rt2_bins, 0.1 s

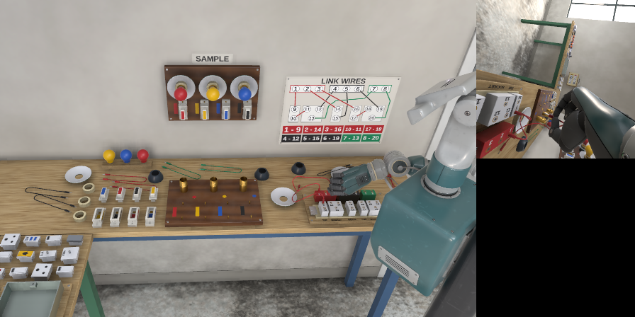R 405 -139 990, 83 17 -53, -20 98 0, 0, tips 17 39 107, 19 52 109, 7 45 62, -10 44 55, -22 42 50. Base. Camera -174 769 1916, 59 -51 -63, -63 -77 3

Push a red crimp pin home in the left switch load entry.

0 130 130 127 127 129 127 255 128 128 128 128 128 128 128 128 128 128 128 128 128 128 128 128 128 128
